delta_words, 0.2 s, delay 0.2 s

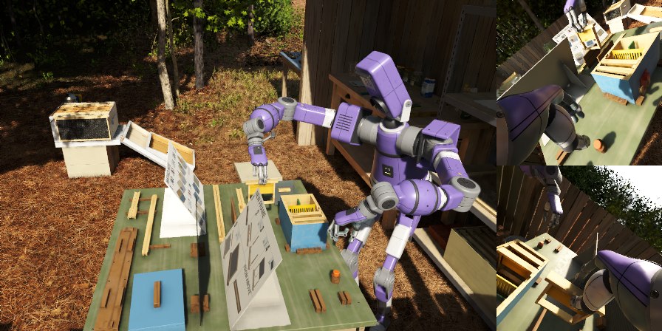R 61 738 1371, 2 99 -13, 14 -13 -98, 15, tips 15 31 124, 24 61 126, 6 62 125, -10 42 56. L 337 811 1095, 0 100 0, 96 0 -29, 33, tips 15 -23 125, 23 -70 125, 6 -70 126, -10 -40 66. Base. Camera 988, 0 44 90, 100 -1 0

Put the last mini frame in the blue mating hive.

R right 106 up 7 near 9 tipaway 0 close 14t502518494i499491497m500492497r500500500 L right 0 open 1t500500500i500500500m500499500r500500500 B500500500
